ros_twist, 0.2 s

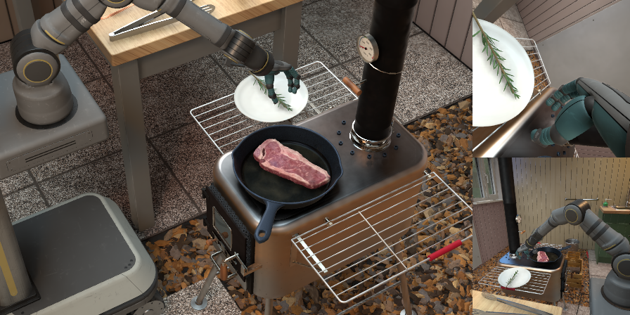R 599 -230 108, 10 -31 -94, 98 20 4, 43, tips 13 9 105, 17 65 105, 4 65 105. Camera -264 -1445 1427, 35 59 -72, 86 -51 1

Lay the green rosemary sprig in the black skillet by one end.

twist: {linear: {x: 0.085, y: 0.128, z: -0.067}, angular: {x: 0.01, y: 0.01, z: -0.36}}
gripper: {position: 0.038}
thumb: {thumb_x: 0.000, thumb_y: 0.006, thumb_z: 0.000}
index: {index_x: 0.000, index_y: -0.023, index_z: 0.000}
middle: {middle_x: 0.000, middle_y: -0.014, middle_z: 0.000}
